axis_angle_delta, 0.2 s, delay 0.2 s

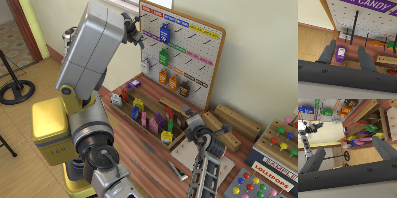R 405 -126 355, 23 85 -47, 26 -52 -81, 110. L 451 560 289, 39 17 -91, 40 -92 0, 51. Base. Camera 62 -569 1002, 26 66 -70, 92 -38 -1

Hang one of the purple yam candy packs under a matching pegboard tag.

right position: 0.0 0.0 0.0
left position: -0.8 0.1 -1.9; rotation: 0.43 -0.86 -0.28 1.1; gripper: 7.6
base: 0.0 0.0 0.0
